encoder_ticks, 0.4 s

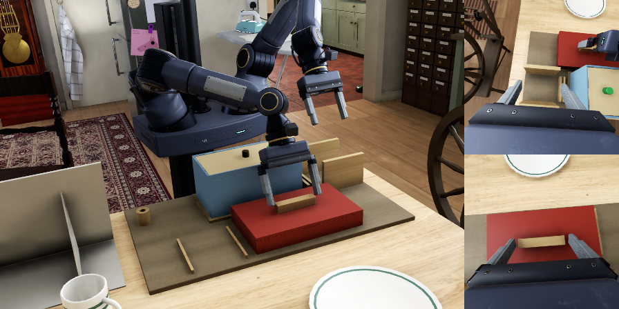R joints 5 70 41 59 96 -59 56, 718 -95 846, 47 -7 -88, -14 -99 1, 110. L joints 5 31 26 101 116 -38 49, 571 126 951, 52 -7 -85, -14 -99 -1, 80. Torso joints 468. Camera 1518 -647 1364, -83 41 -39, 47 88 -7
2110,2841,2511,2722,3138,1380,2687,110,2108,2405,2345,3197,3370,1617,2603,80,468

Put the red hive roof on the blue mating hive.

2109,2863,2505,2702,3132,1392,2682,91,2108,2405,2345,3197,3370,1617,2603,80,468
